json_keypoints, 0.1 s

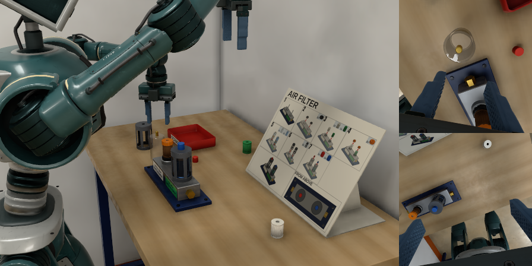R 479 -27 477, 0 0 -100, 0 -100 0, 110. L 341 363 157, 0 0 -100, 90 -43 0, 50. Base. Camera 156 -1096 674, 20 91 -36, 98 -22 -1
{"right": {"points": [479.2, -26.5, 597.3, 479.3, 38.4, 477.3, 479.2, -91.6, 477.3]}, "left": {"points": [341.1, 363.1, 276.7, 372.6, 348.2, 156.6, 309.0, 378.1, 156.8]}, "base": [0.0, 0.0, 0.000]}

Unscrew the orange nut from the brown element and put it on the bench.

{"right": {"points": [479.4, -26.7, 597.3, 479.4, 38.3, 477.3, 479.4, -91.7, 477.3]}, "left": {"points": [345.7, 314.1, 288.6, 366.6, 286.9, 168.3, 323.6, 342.5, 168.8]}, "base": [-0.1, -0.1, 0.000]}
